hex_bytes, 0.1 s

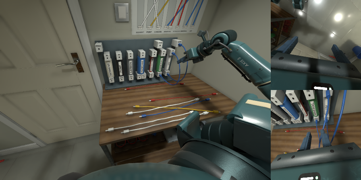R 284 200 546, -29 66 69, 92 1 39, 30. L -466 249 -72, 0 100 0, -83 1 -55, 110. Base. Head -34 38. Camera 459, 0 61 79, 100 0 0

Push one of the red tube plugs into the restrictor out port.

7D072A8B78A2803765B9B800800800800800800000800800800800800
